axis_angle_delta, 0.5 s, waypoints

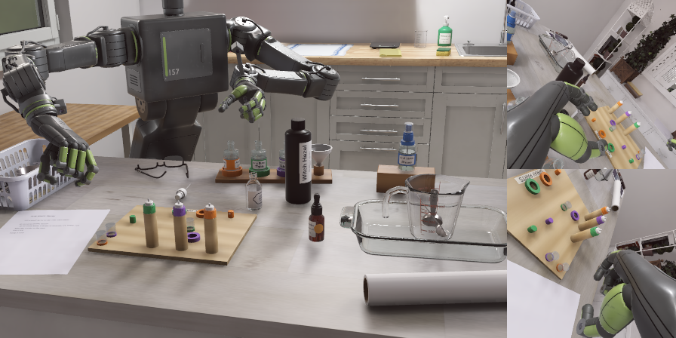R 634 -517 121, 27 -30 -92, 73 68 -1, 24, tips 16 20 107, 17 75 107, 6 43 74, -10 40 66, -22 39 60. L 502 -72 184, 40 -88 -25, -91 -42 0, 46, tips 15 -16 125, 23 -77 126, 6 -77 125, -10 -41 66, -21 -39 60. Base. Camera 1732 -747 512, -81 48 -32, 52 86 -3

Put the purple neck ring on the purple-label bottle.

right position: 0.0 0.1 0.0; gripper: 2.5; thumb: 0.0 0.0 0.0; index: 0.0 0.0 0.0; middle: 0.0 0.0 0.0; ring: 0.0 0.0 -0.1; little: 0.1 0.0 -0.1
left position: 0.0 0.1 0.0; gripper: 4.6; thumb: 0.0 0.0 0.0; index: 0.0 0.0 0.0; middle: 0.0 -0.1 0.0; ring: 0.0 0.0 0.0; little: 0.0 0.0 -0.1
base: -1.2 -3.3 7.8
